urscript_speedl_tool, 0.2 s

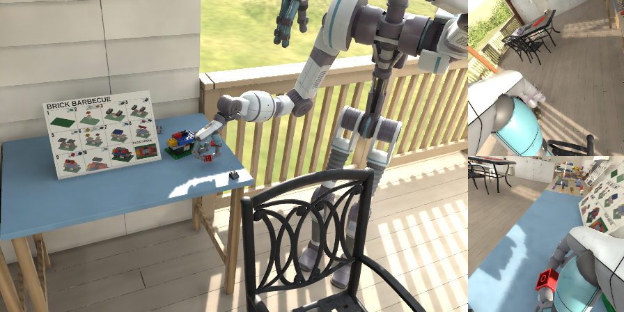R -50 990 1440, 8 92 -39, -94 -5 -33, 14, tips 25 33 133, 26 81 136, 9 54 82. L 180 325 1099, 0 100 0, 54 0 84, 119, tips 21 14 152, 30 -130 154, 6 -130 154. Base. Camera 1803, 4 56 83, 100 -7 0

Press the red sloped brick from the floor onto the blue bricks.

speedl(in_tool([0.000, 0.003, -0.008, -0.08, -1.05, -0.33]), a=5) # right
rq_move(255) # right
set_thumb([0.001, 0.007, 0.000]) # right
set_index([-0.003, -0.008, -0.002]) # right
set_middle([0.000, 0.005, -0.009]) # right
speedl(in_tool([0.000, 0.000, 0.000, 0.00, 0.00, 0.00]), a=5) # left
rq_move(0) # left
set_thumb([0.000, 0.000, 0.000]) # left
set_index([0.000, 0.000, 0.000]) # left
set_middle([0.000, 0.000, 0.000]) # left
set_base([0.000, 0.000, 0.00])
